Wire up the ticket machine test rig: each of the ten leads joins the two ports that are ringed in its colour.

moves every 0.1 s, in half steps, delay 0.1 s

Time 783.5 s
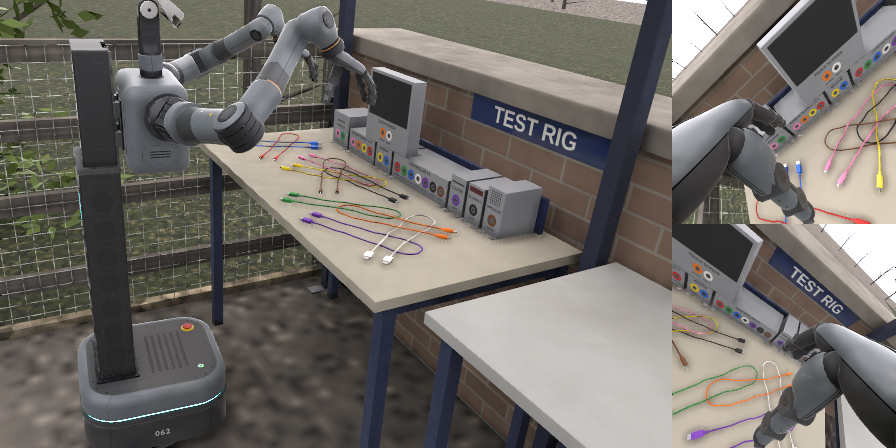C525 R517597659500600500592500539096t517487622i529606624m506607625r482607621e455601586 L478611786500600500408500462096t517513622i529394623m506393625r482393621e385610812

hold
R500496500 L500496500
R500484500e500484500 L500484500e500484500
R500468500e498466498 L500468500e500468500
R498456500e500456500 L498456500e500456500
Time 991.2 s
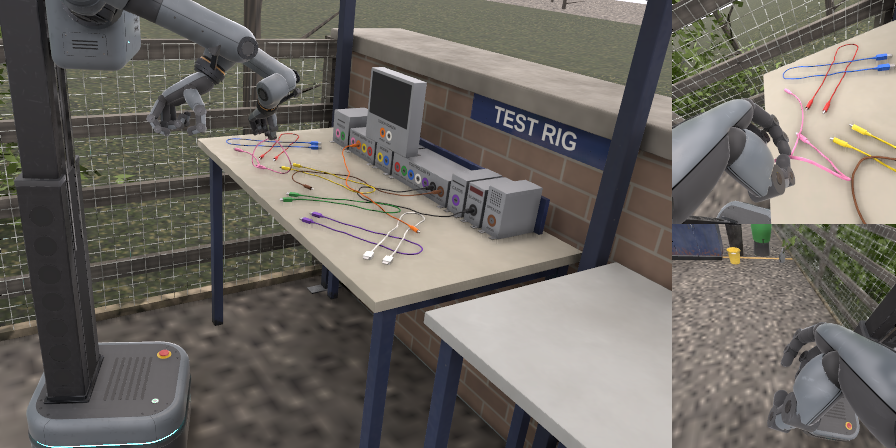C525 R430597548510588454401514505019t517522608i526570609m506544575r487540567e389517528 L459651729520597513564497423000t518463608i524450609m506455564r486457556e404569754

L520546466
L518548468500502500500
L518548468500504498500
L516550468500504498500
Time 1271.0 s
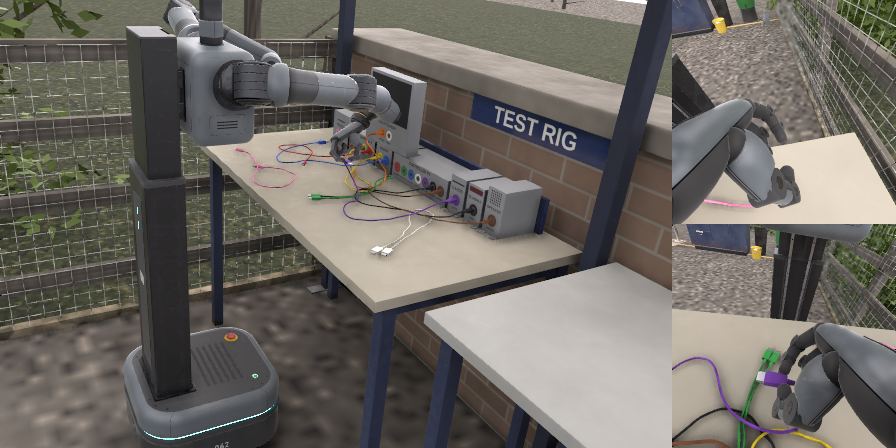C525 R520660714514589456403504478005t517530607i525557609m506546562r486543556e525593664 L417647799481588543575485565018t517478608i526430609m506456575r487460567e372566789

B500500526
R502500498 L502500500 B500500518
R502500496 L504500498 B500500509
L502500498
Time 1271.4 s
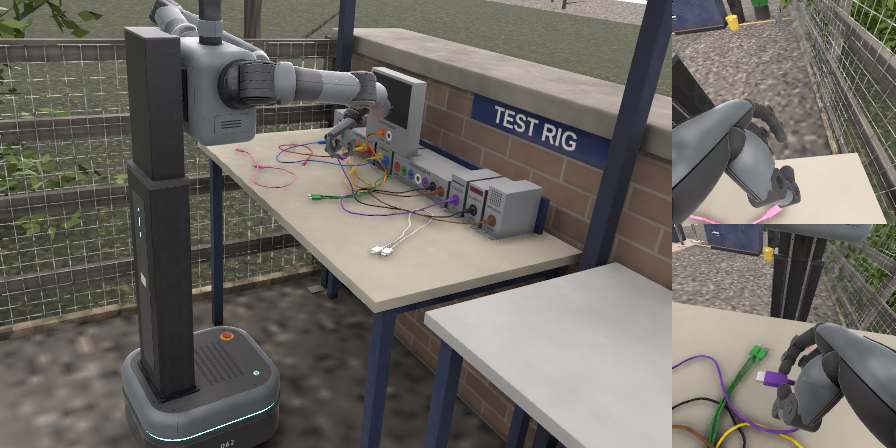C525 R517660720516589457404504472005t517530607i525557609m506546562r486543556e525593670 L410647799478588541571485569018t517478608i526430609m506456575r487460567e365566787

hold
hold
hold
hold
hold
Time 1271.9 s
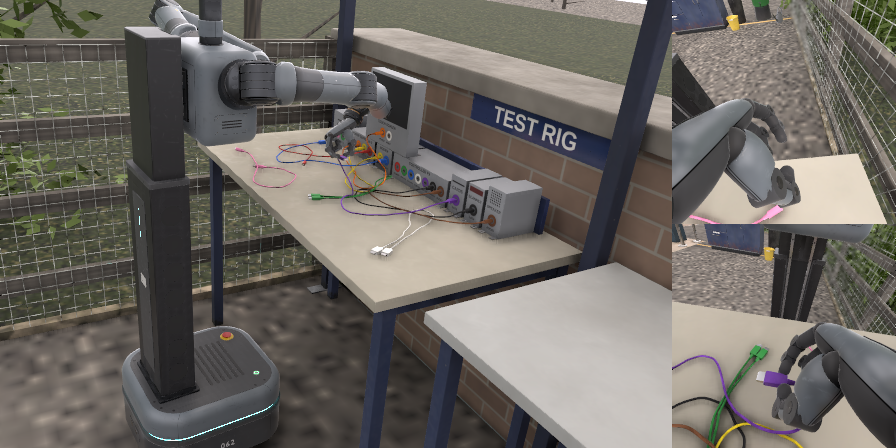C525 R517660720516589457404504472005t517530607i525557609m506546562r486543556e525593670 L410647799478588541571485569018t517478608i526430609m506456575r487460567e365566787

hold
R511500495500492500500
R523500490500482500500
R536500488500470500500
R548500483500462500500e497474512
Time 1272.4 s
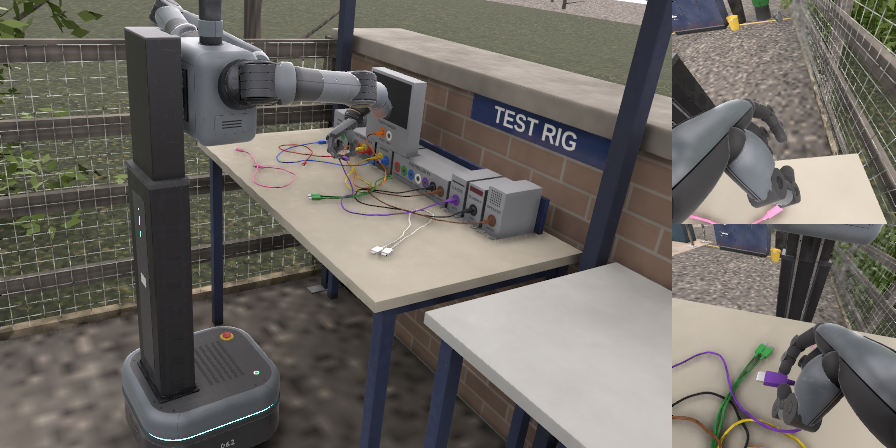C525 R521660718520589459407504464005t517530607i525557609m506546562r486543556e525592671 L410647799478588541571485569018t517478608i526430609m506456575r487460567e365566787

R557500480500456500500t503512495i499490494m500499501e497466508
R561502478500452500500t503511496i499491495e499464508
R563504477500450500500t503513495i499489493e497466506
R563504477500452500500t503515493i499487491e503470494
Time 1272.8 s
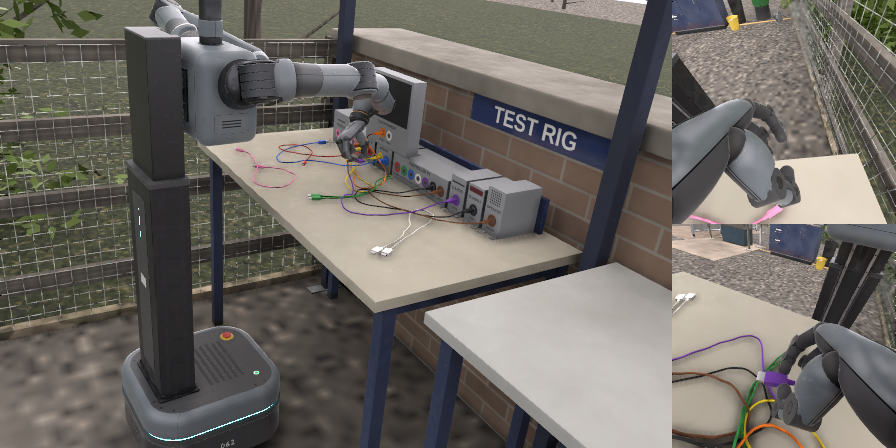C525 R532661715531589467422504438004t517530607i525557609m506545563r486543556e524586672 L410647799478588541571485569018t517478608i526430609m506456575r487460567e365566787

R561506478500452502500t504517492i499485490e503472490
R563508479500450502500t504519490i499483488e505476487
R561508478500450500500t504521489i498481487
R560510480500450500500t505522488i499480486
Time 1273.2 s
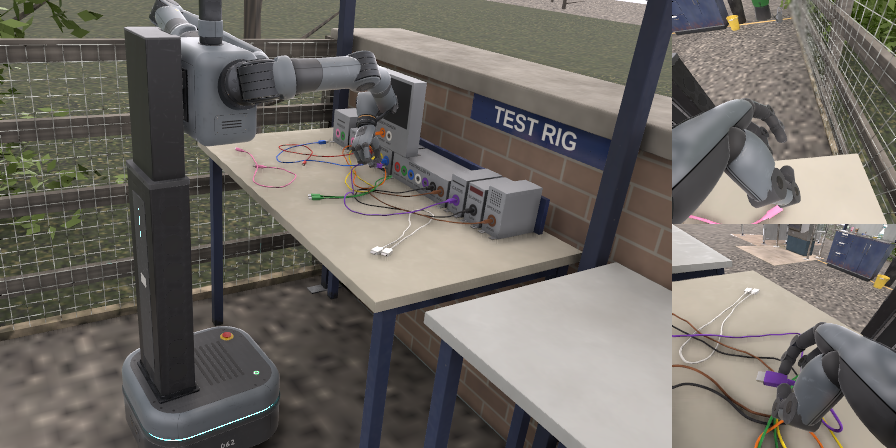C525 R548662710541589482455503411004t517531607i525557609m506545563r486543556e526579669 L410647799478588541571485569018t517478608i526430609m506456575r487460567e365566787

R560514480500450500500t505522488
R558514482500450500500
R556520486500450500500e511492469
R553524490500454500500
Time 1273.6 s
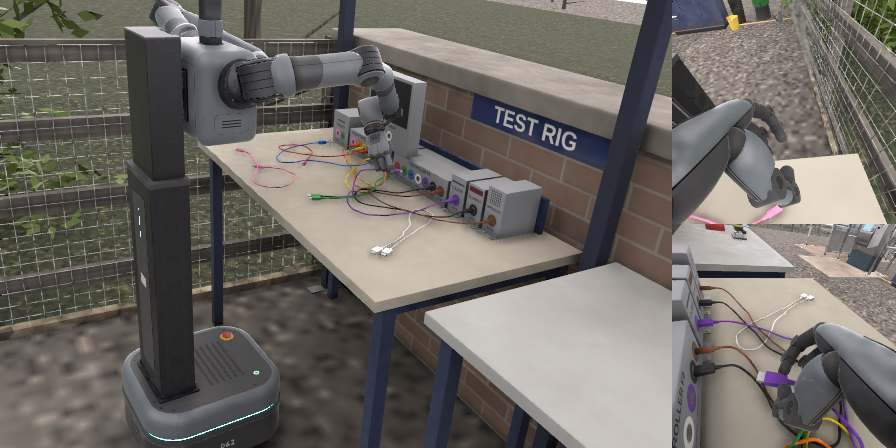C525 R560665707544590496487503401004t517531607i525557609m506545563r486543556e527576665 L410647799478588541571485569018t517478608i526430609m506456575r487460567e365566787

R545530493500462500500
R536532498500472500500
R524530503500484500500
R513524505
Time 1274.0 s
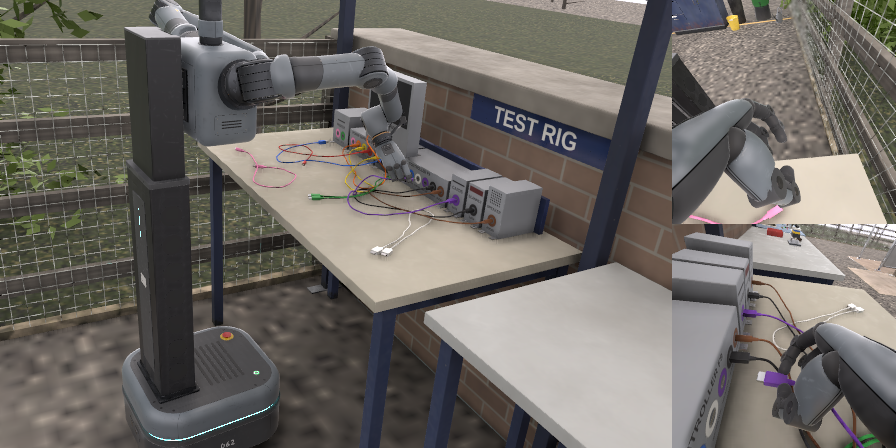C525 R571672706543590510518502402003t517531607i525557609m506545563r486543556e529578661 L410647799478588542571485569018t517478608i526430609m506456575r487460567e365566787

R508512503t505520489i499481486
R502504500t504516492i499485490m500501499
Rt503512495i499489493r500500499
Rt503510495i499490494
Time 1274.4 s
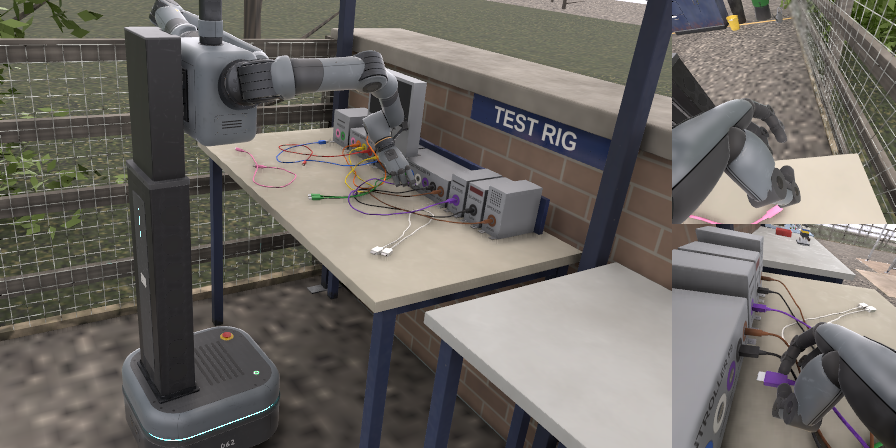C525 R572675707543590510519502402004t517531607i525557609m506546562r486543556e529579661 L410647799478588541571485569018t517478608i526430609m506456575r487460567e365566787

hold
Rm500499501r500500501
R502498500
R510498505500498500500
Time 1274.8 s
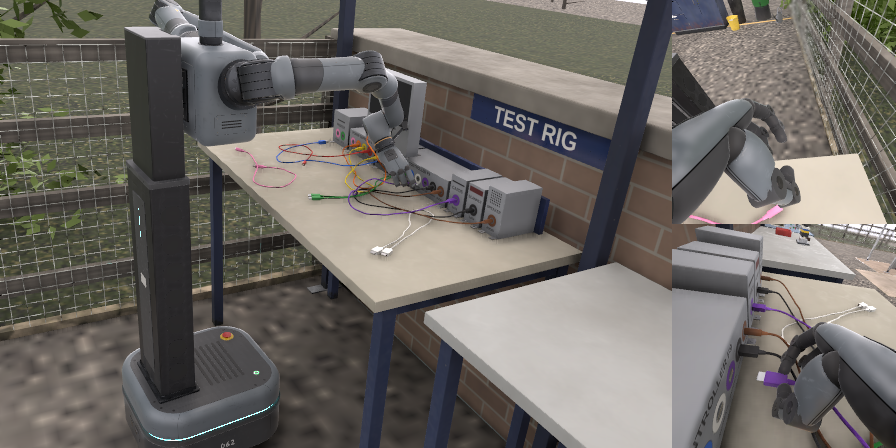C525 R572675707543590510519502402004t517531607i525557609m506545563r486543556e529579661 L410647799478588541571485569018t517478608i526430609m506456575r487460567e365566787

R517498508498494502500
R517500508498494502500t502509496i499491494
R517500508498494502500i499491495
R515500508
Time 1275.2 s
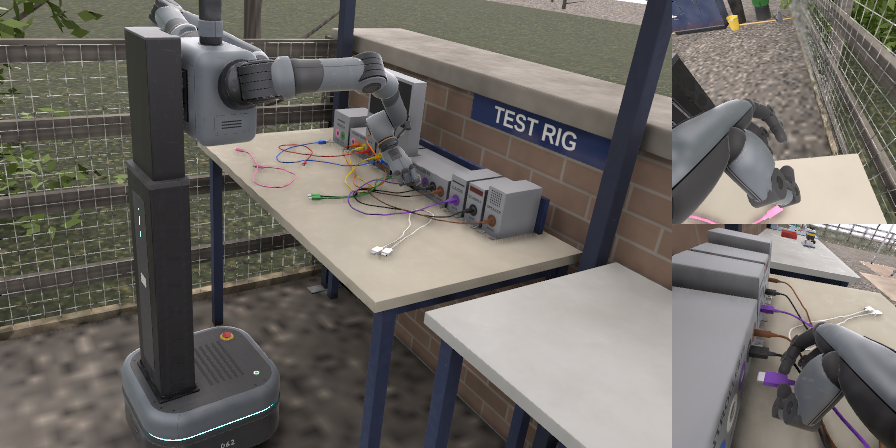C525 R576675709541590510523501403004t517531607i525557609m506545563r486543556e529580663 L410647799478588541571485569018t517478608i526430609m506456575r487460567e365566787

R513498507500498500500
R511502505500498500500
R510504503
R508506501
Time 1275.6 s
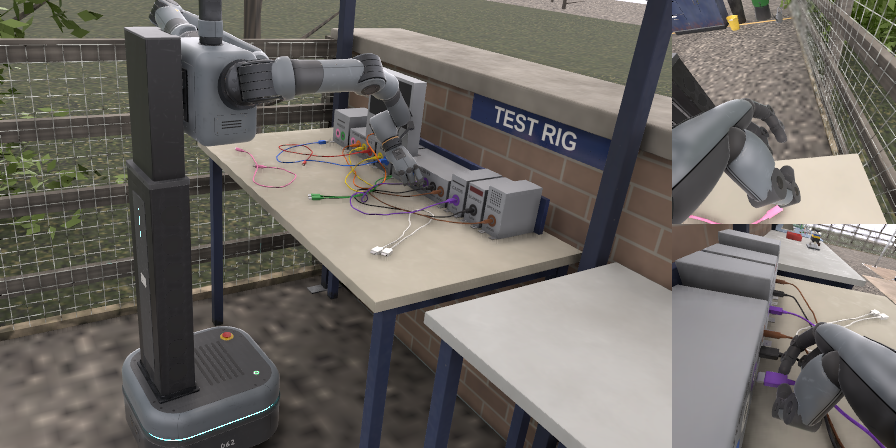C525 R579675710541591511524501403004t517531607i525557609m506545563r486543556e528582664 L410647799478588541571485569018t517478608i526430609m506456575r487460567e365566787

R506504501
hold
R504498502
R502496504
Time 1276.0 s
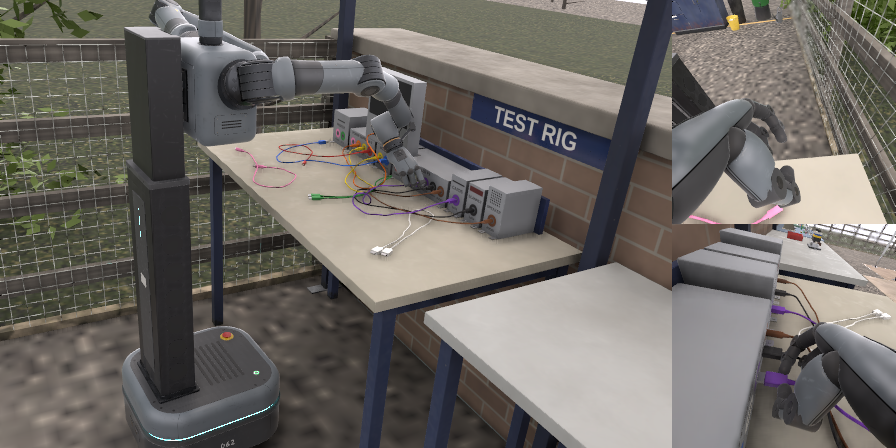C525 R580675710541591511524501403004t516531607i525557609m506545563r486543556e528582664 L410647799478588542571485569018t517478608i526430609m506456575r487460567e365566787

R500494504t503510496i499491494
R500492504t503512495i499489493
R500492504t503511496i499490494
R502494502504500502500t503510496
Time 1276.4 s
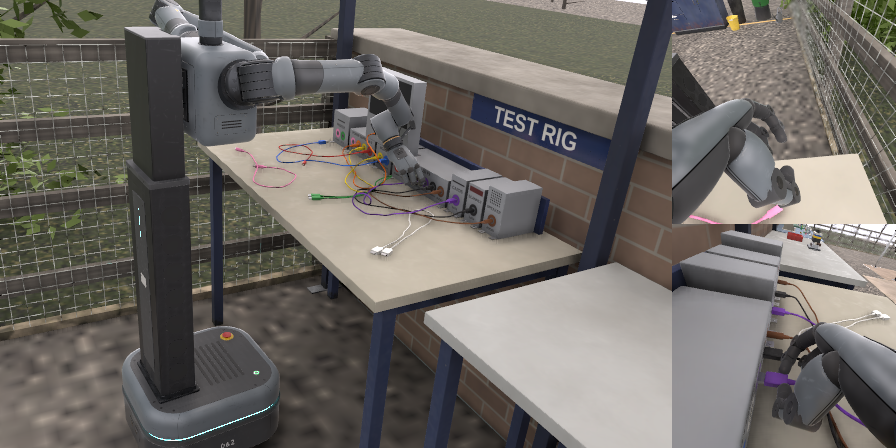C525 R580674711541591511524501403004t517531607i525557609m506545563r486543556e528582664 L410647799478588541571485569018t517478608i526430609m506456575r487460567e365566787

R504498500508500505500t503512495i499489493
R504504498508500505500t503514494i499487492
R506506499506500503500t504516493i499485491
R506508501498500498500t504517492i499484489
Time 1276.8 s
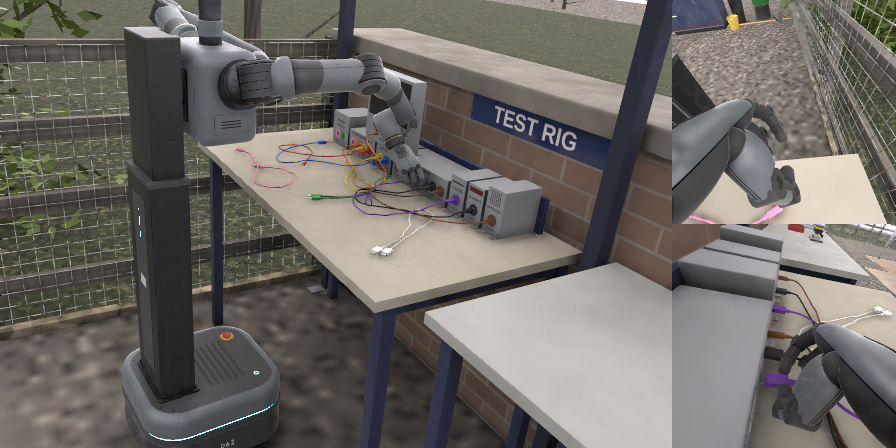C525 R580674711539591515523506403004t516531607i525557609m506545563r486543556e529581662 L410647799478588542571485569018t517478608i526430609m506456575r487460567e365566787

R504508502489500495500t505519491i499482488
R504506504485500492500
R504504504487500493500
R506500503498500500500t504519491
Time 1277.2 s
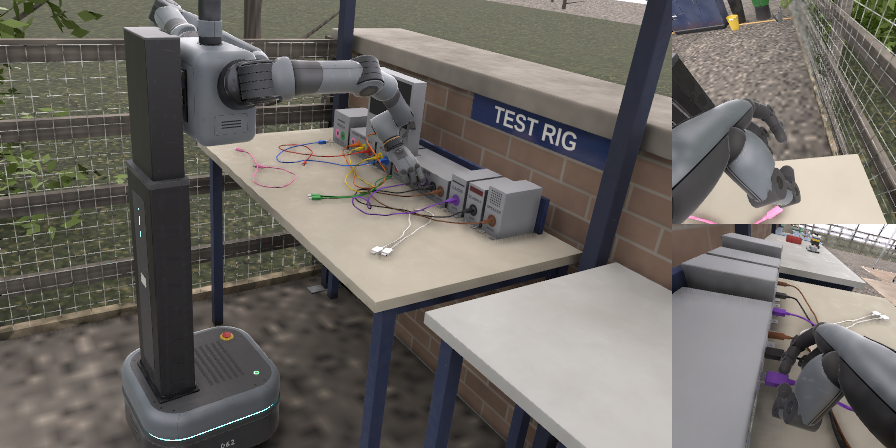C525 R580675711543590507523497403003t517531607i525557609m506545563r486543556e527583666 L410647799478588542571485569018t517478608i526430609m506456575r487460567e365566787

R506498503508498505500
hold
hold
hold
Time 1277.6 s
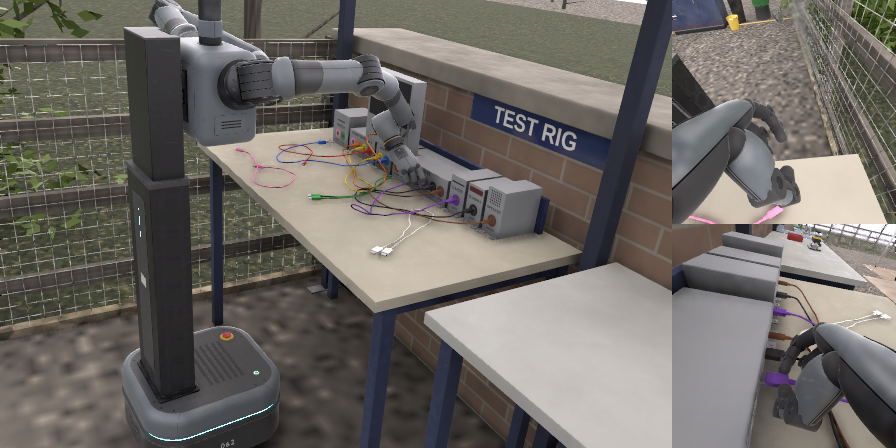C525 R580674711541590511524501403003t516531607i525557609m506545563r486543556e528582665 L410647799478588542571485569018t517478608i526430609m506456575r487460567e365566787

hold
hold
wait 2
R504502504
R504502502502500502500t506522488i499478484
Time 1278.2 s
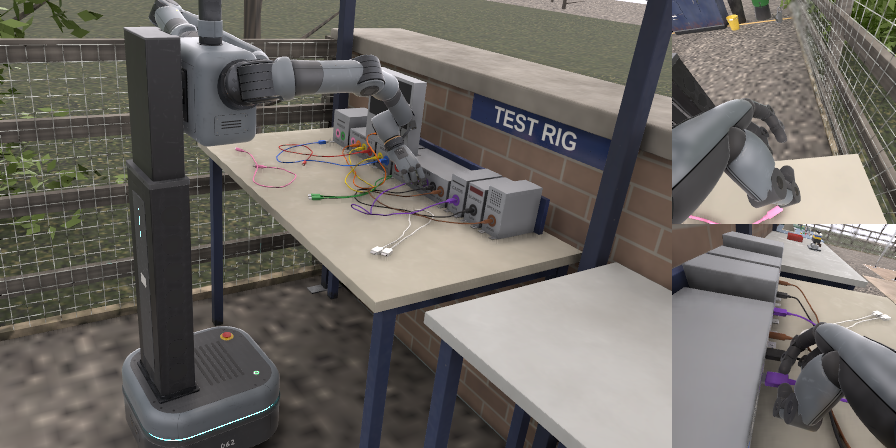C525 R580674711541590510524500403003t516532607i525557609m506545563r486543556e528583665 L410647799478588542571485569018t517478608i526430609m506456575r487460567e365566787

R506500501510500503500t506524486i498477482
R508500501514500504500
R508500503510500501500
R507500507504500498500
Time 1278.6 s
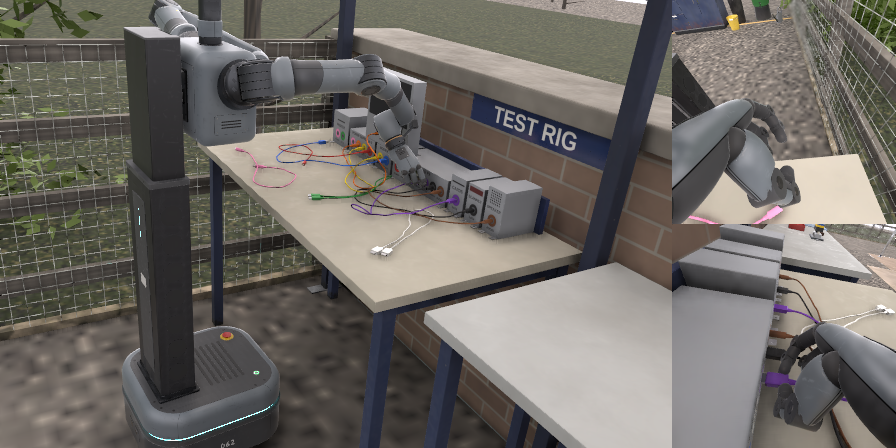C525 R581674711540590517523508403003t515532607i525557609m506545563r486543556e529581661 L410647799478588542571485569018t517478608i526430609m506456575r487460567e365566787

R509498507495498493500
R510498505487498489500
R510502505485500488500
R511504505487500493500
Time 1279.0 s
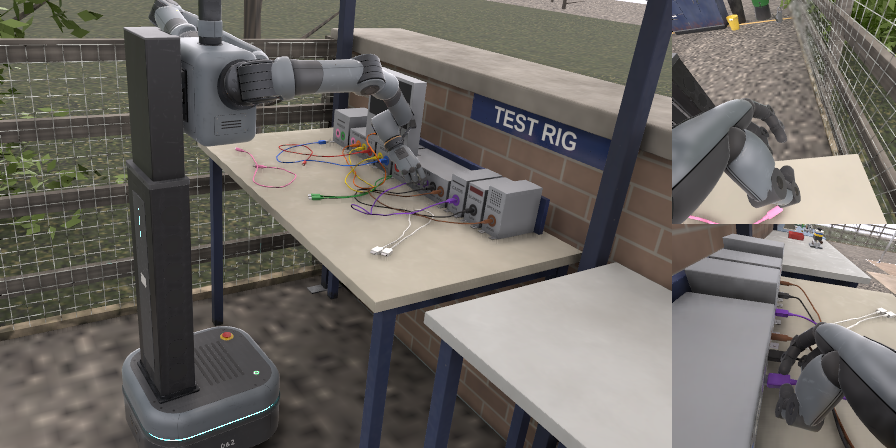C525 R581674711546588510524499403002t514532607i525557610m506545563r486543556e528583666 L410647799478588542571485569018t517478608i526430609m506456575r487460567e365566787

R511504505496500498500
R511504505506500503500
R509502507511500507500t509524486i498476480
R509500507511500507500
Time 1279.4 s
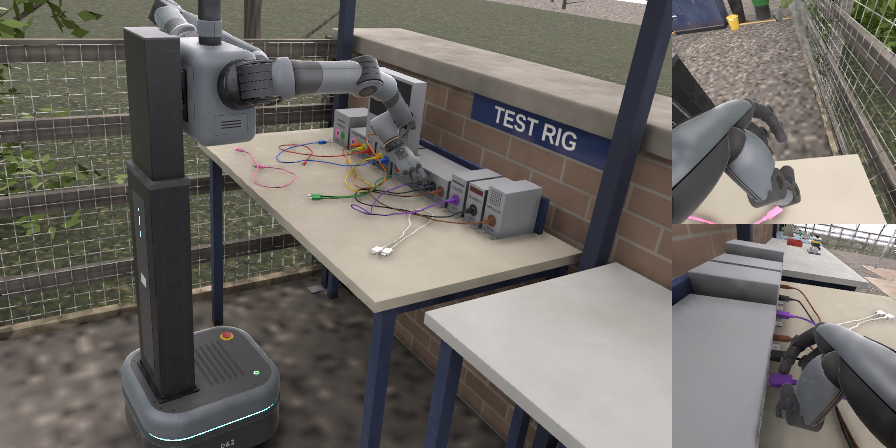C525 R582674712544589512523501403002t514532607i525558610m506545563r486543556e528583665 L410647799478588542571485569018t517478608i526430609m506456575r487460567e365566787

R509500507504498502500
R509500507498498498500
R509500507
hold
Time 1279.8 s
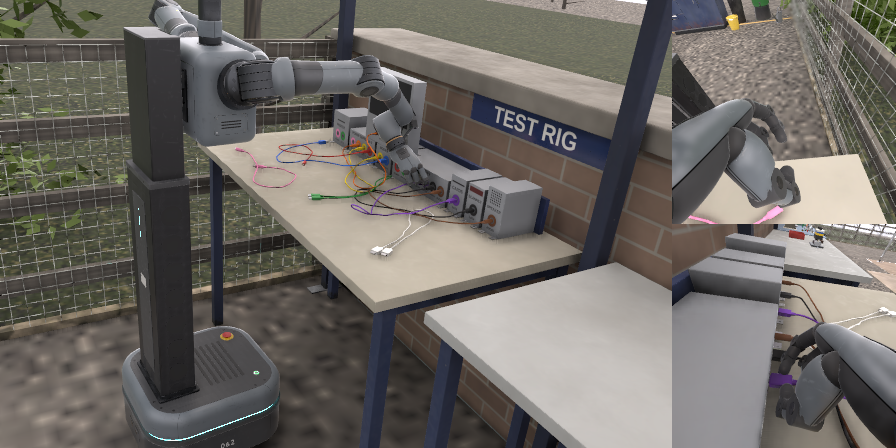C525 R583674712544589513524502403002t513533607i525558610m506545563r486543556e528583665 L410647799478588542571485569018t517478608i526430609m506456575r487460567e365566787

hold
R505500507
Rt511524486
hold
R502500504
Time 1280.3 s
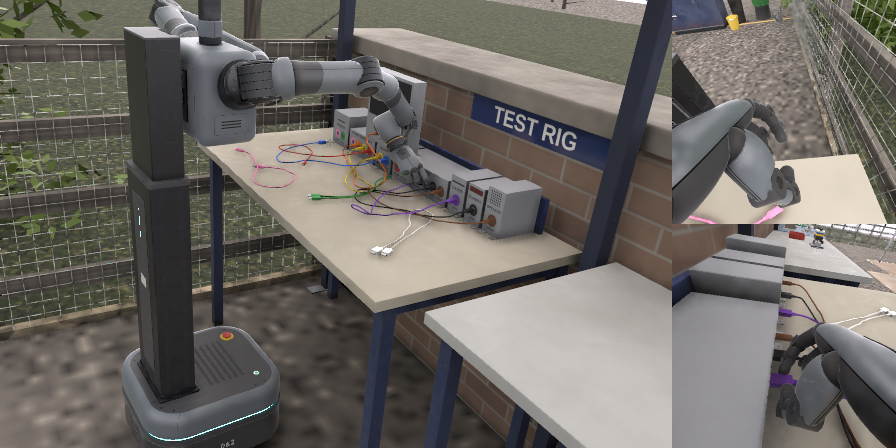C525 R583674712544589513524502403002t513533607i525558610m506545563r486543556e528583665 L410647799478588542571485569018t517478608i526430609m506456575r487460567e365566787

R500500502
R498500502498500500500
R496500500t507516492i499483488
Rt501504499i499495498
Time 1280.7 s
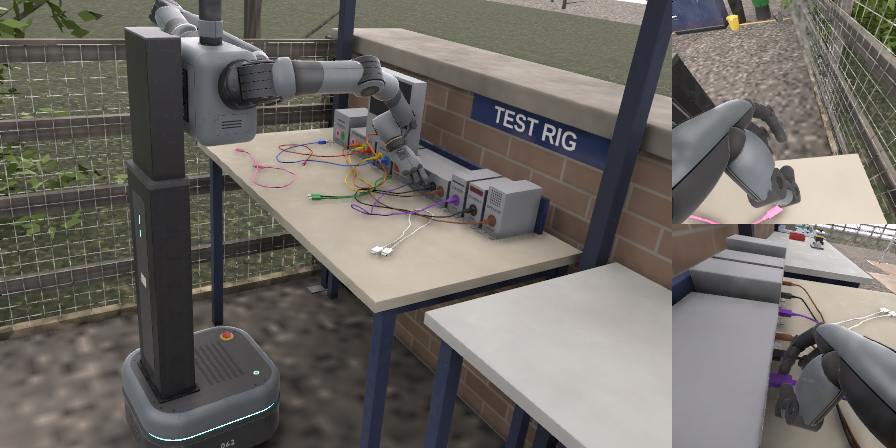C525 R583674712544589513524502403003t514532607i525557610m506545563r486543556e528583665 L410647799478588541571485569018t517478608i526430609m506456575r487460567e365566787

Rt499499500i500501500
Ri500502500
Rt500498500i500502500
Rt500497500i500502500
Rt501495500i501506499m500499503r500499502
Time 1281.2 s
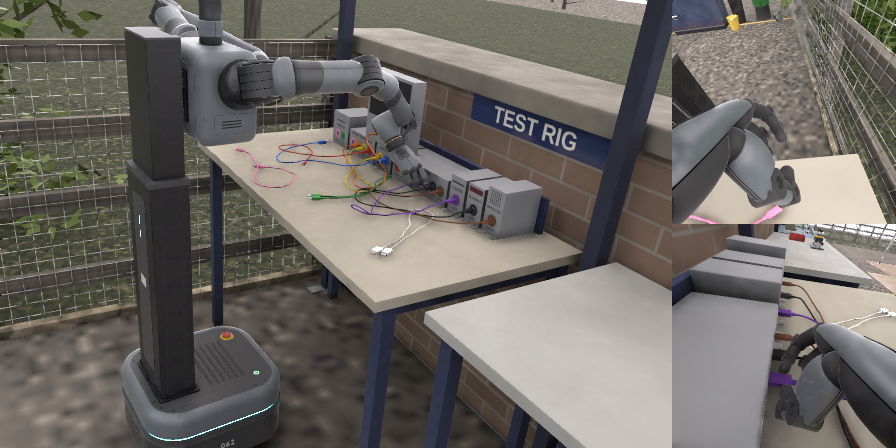C525 R582674712544589513524502403005t513531607i525560610m506545563r486543556e528583665 L410647799478588541571485569018t517478608i526430609m506456575r487460567e365566787

Rt502498500m500499507r500498506
Rt503499500i501505499m500498507r500497506
Ri500502499m500500506r500498507
Rt502500500i500499500m500501505
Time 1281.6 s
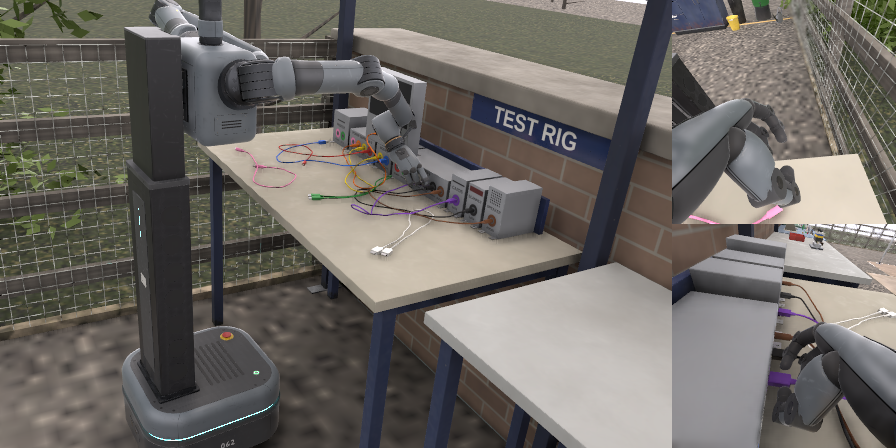C525 R582674712544589513524502403010t515528607i526566609m506543569r487541561e528583665 L410647799478588541571485569018t517478608i526430609m506456575r487460567e365566787

Rr500500503
hold
Rt500501500m500500501r500500501
R498494498500502500500
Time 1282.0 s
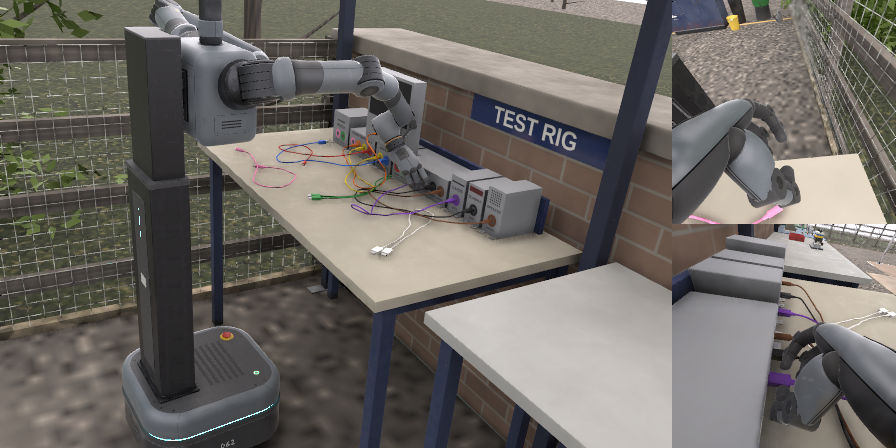C525 R582674712544589512524502403010t517528607i526565609m506544574r487540566e528583665 L410647799478588541571485569018t517478608i526430609m506456575r487460567e365566787

R491480493500504500500
R483468486502510500500t500495500i500504500
R479464472502524500500t500492501i501507500
R476464459500540500500t500494500
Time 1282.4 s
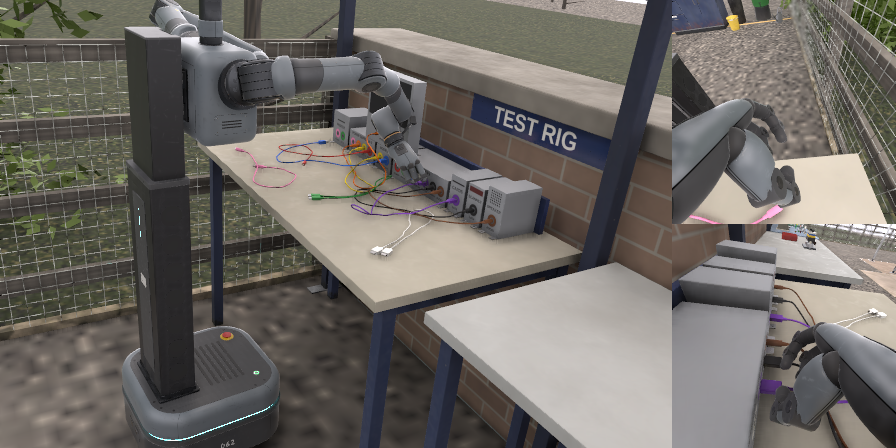C525 R579668708545589509515503401016t517524608i526568609m506544575r487540566e529578662 L410647799478588541571485569018t517478608i526430609m506456575r487460567e365566787

R473472449500550500500t500497500
R474478443502552500500
R474484439502554500500
R473488437500554500500
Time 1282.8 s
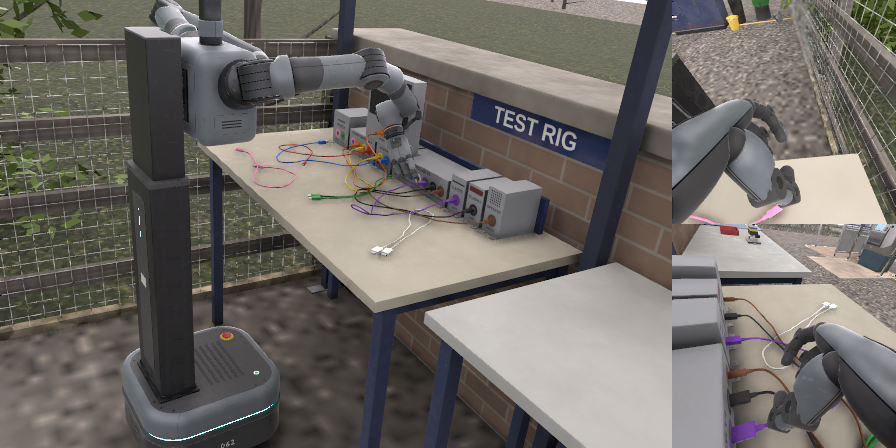C525 R573663696546589493476504403020t517521608i526572609m506544575r487540566e530577656 L410647799478588541571485569018t517478608i526430609m506456575r487460567e365566787

R473490433500554502500
R475490433502554500500
R477492433502554500500
R477496431500554500500
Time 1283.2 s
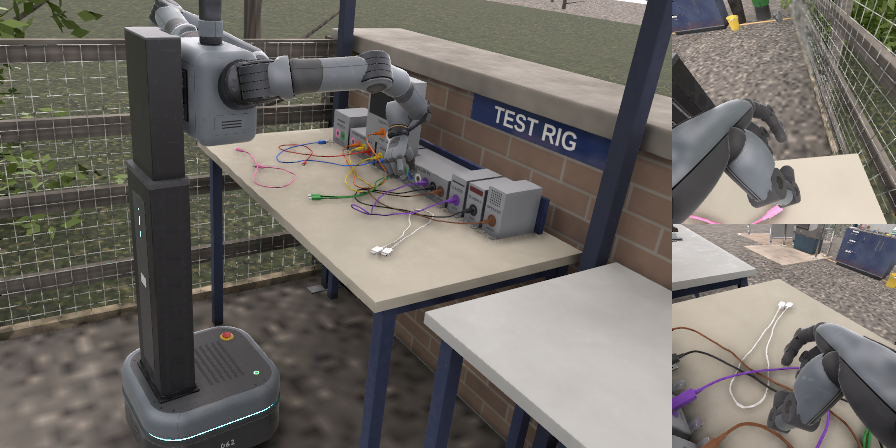C525 R568661681539589476440505421020t517521608i526572609m506544575r487540566e533577646 L410647799478588541571485569018t517478608i526430609m506456575r487460567e365566787

R478498429500552500500
R478498429500552500500e502496444
R478498427500552500500
R480500429500552498500
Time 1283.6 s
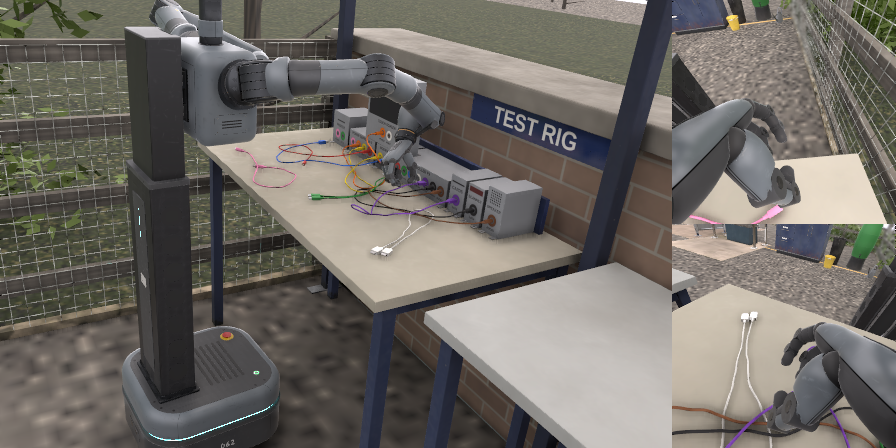C525 R562660664527589463413506450020t517521608i526572609m506544575r487540566e533576633 L410647799478588541571485569018t517478608i526430609m506456575r487460567e365566787

R480502429502554498500
R480504429502554500500
R480504427500552500500
R482506428500552500500
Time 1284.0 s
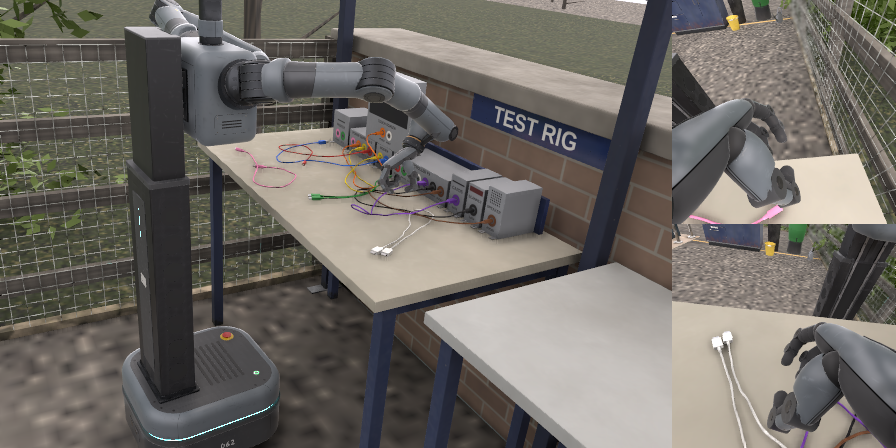C525 R557661648512589455401507489020t517521608i526572609m506544575r487540566e531576618 L410647799478588541571485569018t517478608i526430609m506456575r487460567e365566787

R482508430500552498500
R481508432500552498500
R481510432500554500500
R483514434500554500500
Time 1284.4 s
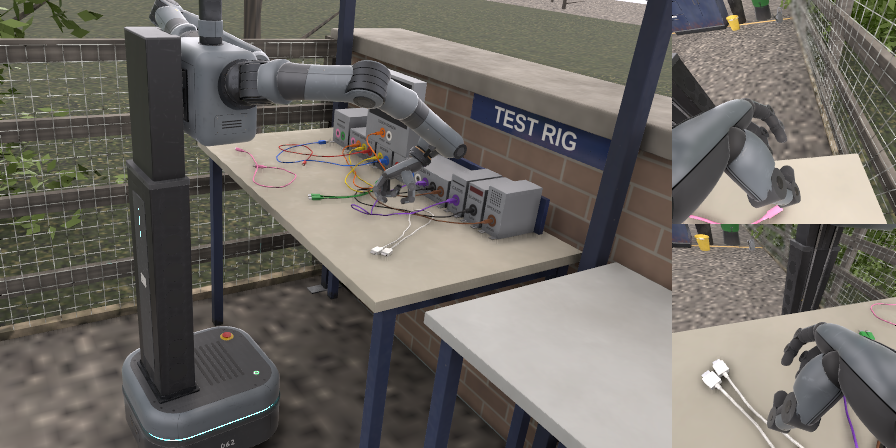C525 R553662635496589454403509524020t517521608i526572609m506544575r487540566e527576606 L410647799478588541571485569018t517478608i526430609m506456575r487460567e365566787

R485518436498552500500
R485520438498552498500
R486524442498552498500
R488530448500550498500
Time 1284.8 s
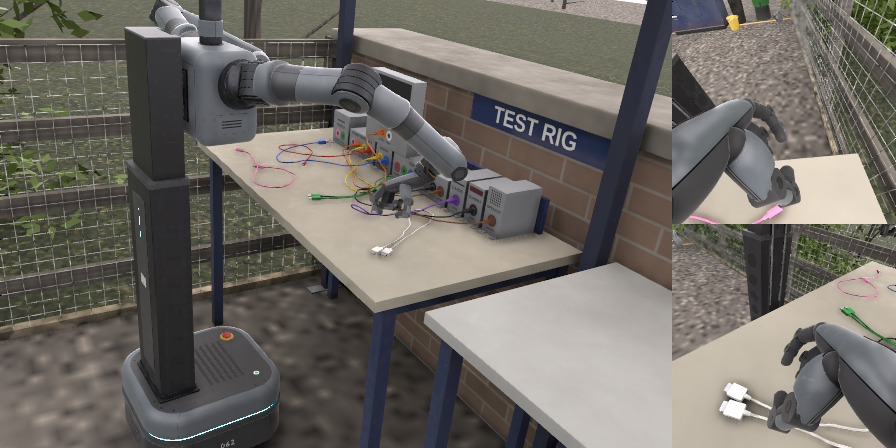C525 R548667619477588459424510565020t517521608i526572609m506544575r487540566e518577592 L410647799478588541571485569018t517478608i526430609m506456575r487460567e365566787

R490538459500544500500
R495542471500532500500
R498538486500516498500
R498530496500506498500e507506507
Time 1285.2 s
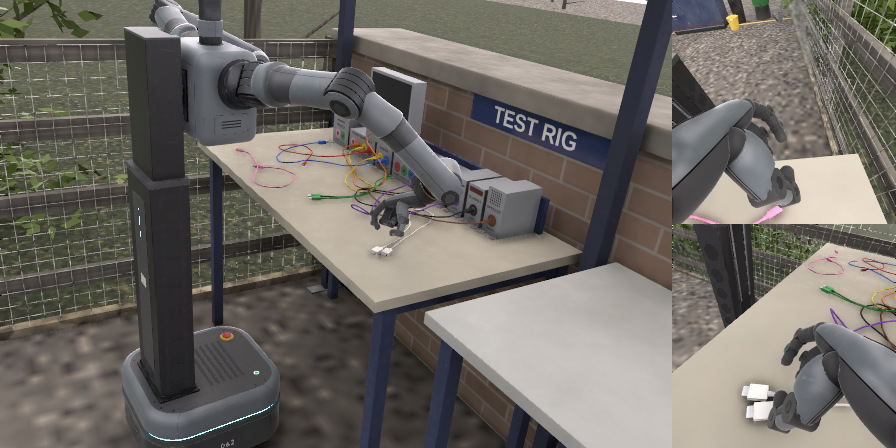C525 R547676613468588466443510581020t517521608i526572609m506544575r487540566e516579589 L410647799478588542571485569018t517478608i526430609m506456575r487460567e365566787

R500516500
hold
hold
R495500493i500499500
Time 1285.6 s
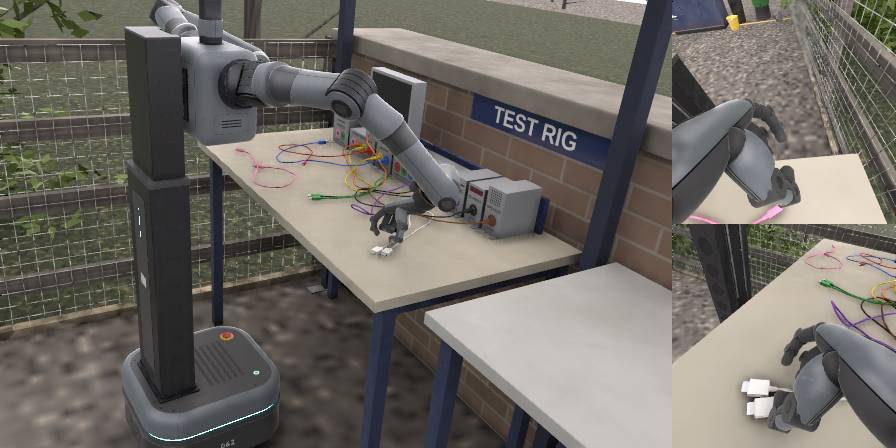C525 R547678613468589466443511582020t517521608i526572609m506544575r487540566e517579590 L410647799478588541571485569018t517478608i526430609m506456575r487460567e365566787

R489500487500498502500
R484502478502498502500
R479504474504496502500
R477510471504496502500
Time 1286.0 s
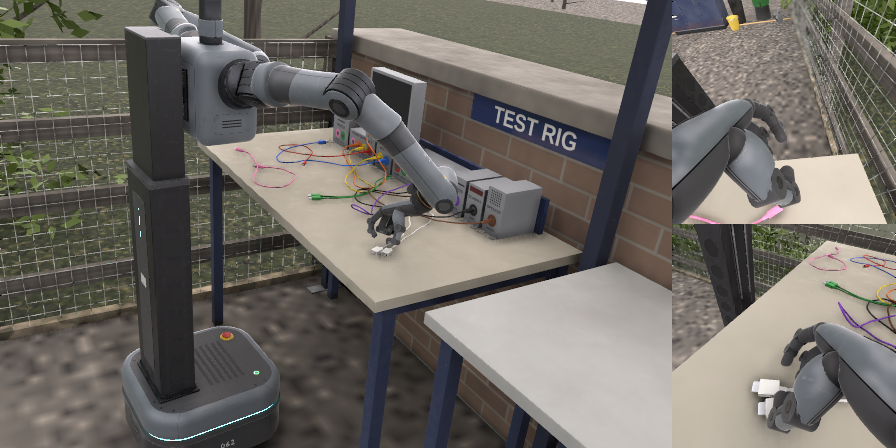C525 R544678609467588467442509581020t517521608i526571609m506544575r487540566e516579588 L410647799478588541571485569018t517478608i526430609m506456575r487460567e365566787

R475514469
R479516472502498502500
R484514478504496502500
R488512485
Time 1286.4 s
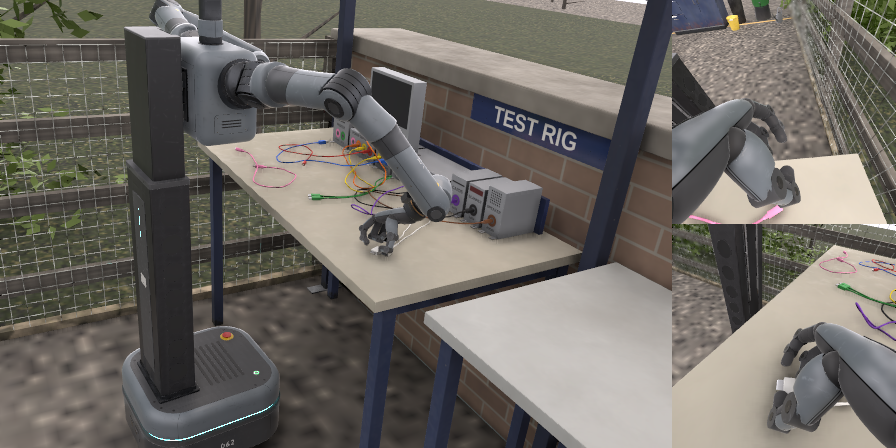C525 R539682603467589468440506580020t517521608i526571609m506544575r487540566e514579586 L410647799478588541571485569018t517478608i526430609m506456575r487460567e365566787

R493508491
R496504496
hold
hold
